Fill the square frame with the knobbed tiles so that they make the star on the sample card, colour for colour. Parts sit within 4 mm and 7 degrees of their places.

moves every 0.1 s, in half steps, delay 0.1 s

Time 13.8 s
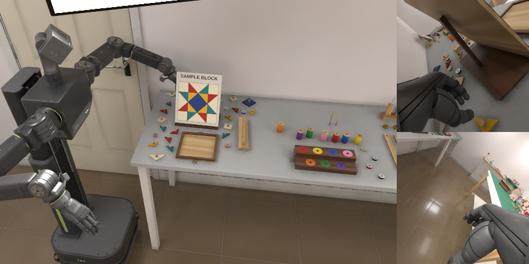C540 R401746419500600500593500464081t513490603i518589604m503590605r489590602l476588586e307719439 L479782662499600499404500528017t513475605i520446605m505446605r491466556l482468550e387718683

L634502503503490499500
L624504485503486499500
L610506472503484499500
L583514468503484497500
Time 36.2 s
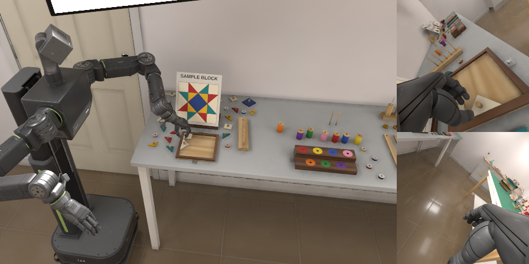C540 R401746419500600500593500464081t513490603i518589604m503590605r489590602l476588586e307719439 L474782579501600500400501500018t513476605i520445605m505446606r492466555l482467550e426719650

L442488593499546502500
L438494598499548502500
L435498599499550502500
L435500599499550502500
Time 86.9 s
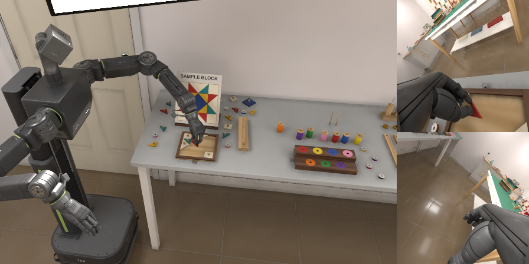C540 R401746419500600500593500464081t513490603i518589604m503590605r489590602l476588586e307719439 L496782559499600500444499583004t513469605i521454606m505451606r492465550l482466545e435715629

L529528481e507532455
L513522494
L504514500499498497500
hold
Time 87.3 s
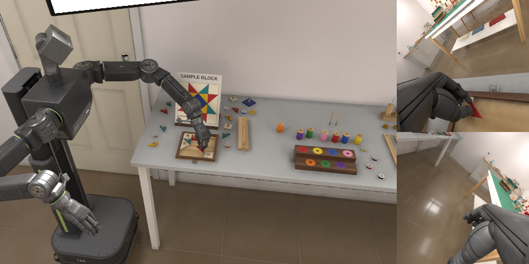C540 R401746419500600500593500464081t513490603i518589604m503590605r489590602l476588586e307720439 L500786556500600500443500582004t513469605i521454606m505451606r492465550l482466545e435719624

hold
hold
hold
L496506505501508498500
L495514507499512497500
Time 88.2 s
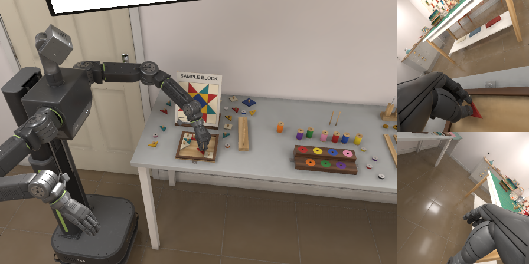C540 R401746419500600500593500464081t513490603i518589604m503590605r489590602l476588586e307720439 L500790556500600500448500585004t513469605i521454606m505451606r492465550l482466545e435724623

L499516502
L499512502
hold
L500504500
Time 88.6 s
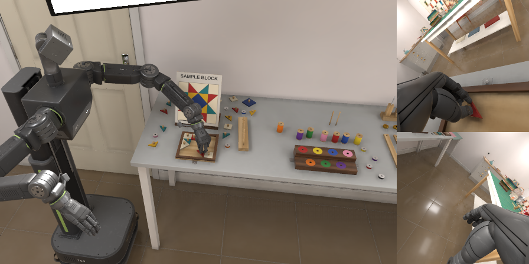C540 R401746419500600500593500464081t513490603i518589604m503590605r489590602l476588586e307720439 L500793556500600500448500586004t513469605i521454606m505451606r492465550l482466545e435726622

L500502500
L500502500
hold
hold
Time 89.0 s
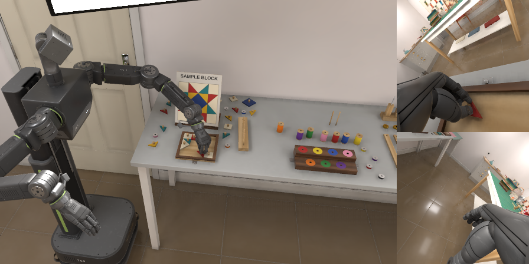C540 R401746419500600500593500464081t513490603i518589604m503590605r489590602l476588586e307720439 L500793556500600500448500585004t513469605i521454606m505451606r492465550l482466545e435726621

hold
Lt500496499i499502500m500503499
Lt499500500i500501500m500501500
Lt500501500i500499500m500499500
Lt500502500i500498500m500498500
Lt500502500i500497500m500497500
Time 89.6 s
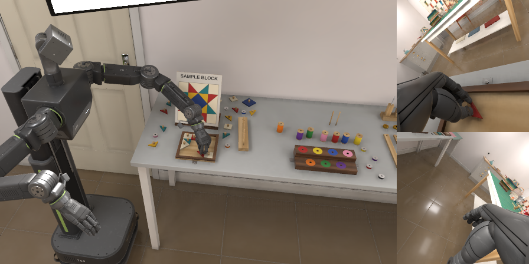C540 R401746419500600500593500464081t513490603i518589604m503590605r489590602l476588586e307720439 L500793556500600500448500585006t513471605i521454606m505451606r492465550l482466545e435726621

Lt500503500i500497500m500497500
Lt500506499i500491499m500495499r500500502l500500501
Lm500497499r500502503l500501503
Li499496500m500499500
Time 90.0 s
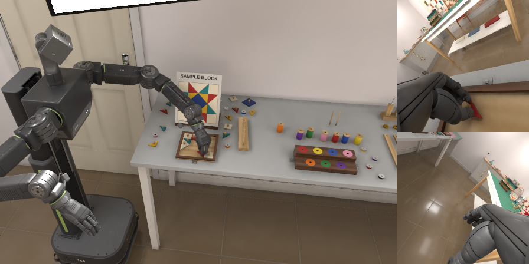C540 R401746419500600500593500464081t513490603i518589604m503590605r489590602l476588586e307720439 L500794556500600500448500585015t513475605i521448606m505446605r492466550l482466545e435726621

Lt499500500r500501503l500500503
L497494501t500499500l500500502
L497484501
L496470505t500499500r500500501l500500501
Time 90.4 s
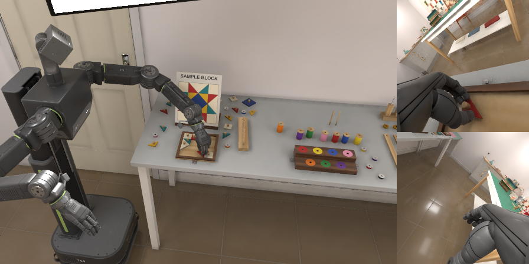C540 R401746419500600500593500464081t513490603i518589604m503590605r489590602l476588586e307720439 L500793556500600500448500585018t513476604i520446606m505446606r492467554l482467549e435726622

L494454509500498500500r500499501
L484446519500494500500r500499501l501500501e500452532
L466446536500486500500
L447454559500478500500
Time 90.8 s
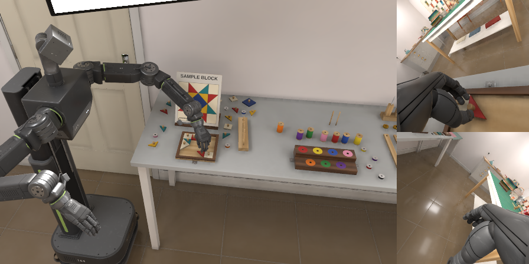C540 R401746419500600500593500464081t513490603i518589604m503590605r489590602l476588586e307719439 L499787557501600500447500585017t513476604i520446606m505446606r492466555l482467550e435719627

L425462580500468500500
L409470595499462502500
L396478605499458504500
L392484610499458504500
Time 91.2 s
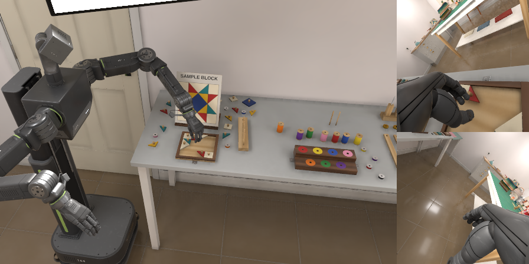C540 R401746419500600500593500464081t513490603i518589604m503590605r489590602l476588586e307719439 L488781570501600501433500574017t513475604i520446606m505446606r492466555l483467550e429706644

L391490612499456504500
L395492613499456502500
L397496614499454502500
L401496616499454502500
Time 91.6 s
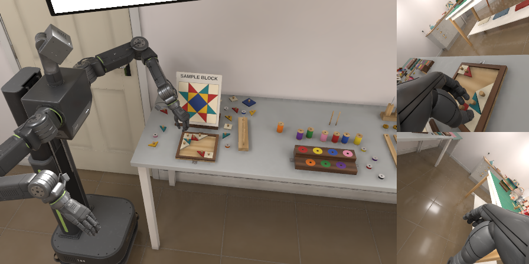C540 R401746419500600500593500464081t513490603i518589604m503590605r489590602l476588586e307719439 L471779588500600500417500556017t513475604i520446606m505446606r492466555l483467550e415706664

L404498619500452500500
L410500624500452500500
L416502630502450501500
L431504636501450503500
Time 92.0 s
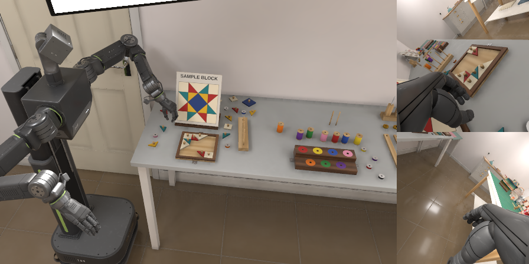C540 R401746419500600500593500464081t513490603i518589604m503590605r489590602l476588586e307719439 L456778607501600499405501532017t513475604i520446606m505446606r492466555l483467550e396712679

L449506639501448503500
L478508644501448503500
L507510645501448503500
L536510643502450501500
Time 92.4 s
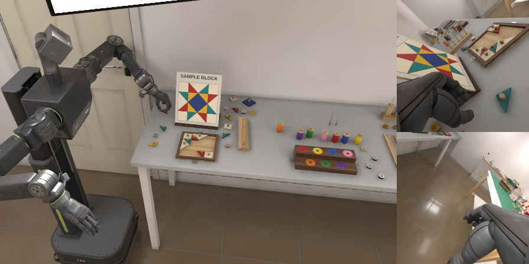C540 R401746419500600500593500464081t513490603i518589604m503590605r489590602l476588586e307719439 L449779629500600499400500504017t513475604i520446606m505446606r492466555l483467550e376717686

L557512639502452501500
L572512629502456501500
L577514616502460501500
L571516597503468499500
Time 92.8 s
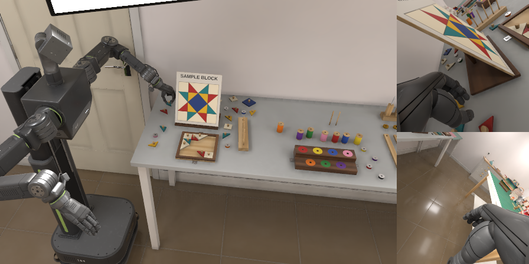C540 R401746419500600500593500464081t513490603i518589604m503590605r489590602l476588586e307719439 L458781650500600499402499479017t513475604i520446606m505446606r492466555l483467550e376717686

L561518575503474499500
L543520554503482499500
L527520534
L512518520503494499500
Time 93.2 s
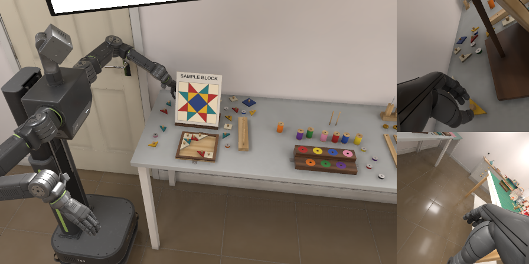C540 R401746419500600500593500464081t513490603i518589604m503590605r489590602l476588586e307719439 L468784661500600499406499465017t513475604i520446606m505446606r492466555l483467550e382716685

hold
hold
hold
L500500500
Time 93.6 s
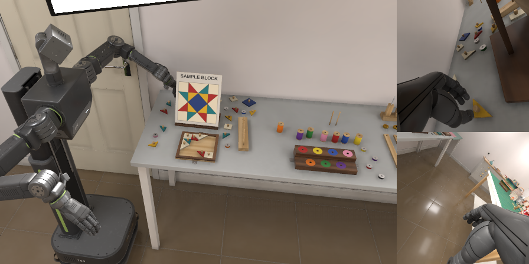C540 R401746419500600500593500464081t513490603i518589604m503590605r489590602l476588586e307719439 L469786663500600500407500464017t513475604i520446606m505446606r492466555l483467550e382716685

hold
L500500500
L500510500
L502522501
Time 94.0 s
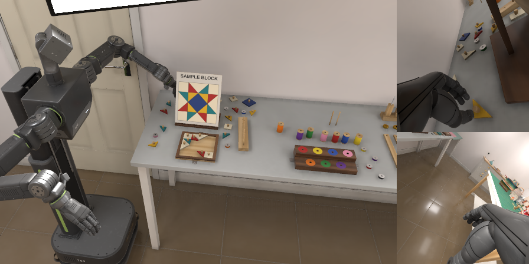C540 R401746419500600500593500464081t513490603i518589604m503590605r489590602l476588586e307719439 L469787663500600500407500464017t513475604i520446606m505446606r492466555l483467550e383716685

L502534501
L502542501
L500538500
L498532499
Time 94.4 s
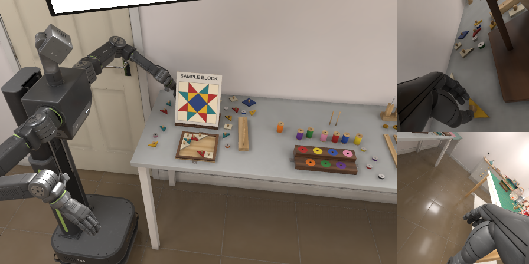C540 R401746419500600500593500464081t513490603i518589604m503590605r489590602l476588586e307719439 L470792663500600500407500464017t513475604i520446606m505446606r492466555l483467550e386717683

hold
hold
hold
hold
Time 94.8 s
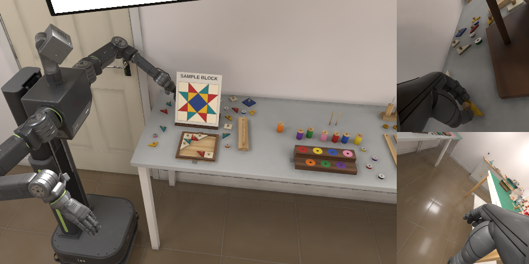C540 R401746419500600500593500464081t513490603i518589604m503590605r489590602l476588586e307719439 L470795663500600500407500464017t513475604i520446606m505446606r492466555l483467550e387717683

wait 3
L498498499
hold
hold
Lt500496500i500507499m500506499
hold
Lt500496500i500506500m500505500
